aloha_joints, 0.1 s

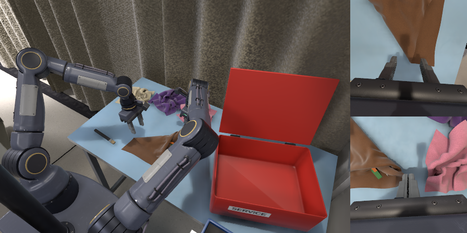R joints 6 59 32 58 -37 73 -65, 622 -106 90, 0 20 -98, 100 0 0, 1. L joints 11 42 41 99 -43 60 -41, 463 64 96, 0 -16 -99, -100 0 0, 49. Torso joints 517. Base. Camera -18 -448 868, 59 37 -72, 54 -84 0
[0.191, 0.738, 0.716, 1.721, -0.750, 1.046, -0.709, 0.45, 0.110, 1.026, 0.560, 1.011, -0.649, 1.281, -1.141, 0.01, 0.517, 0.000, 0.000, 0.000]

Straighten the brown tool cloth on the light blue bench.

[0.095, 0.809, 0.708, 1.622, -0.743, 1.067, -0.670, 0.45, 0.118, 1.030, 0.559, 1.000, -0.650, 1.285, -1.154, 0.00, 0.517, 0.000, 0.000, 0.000]
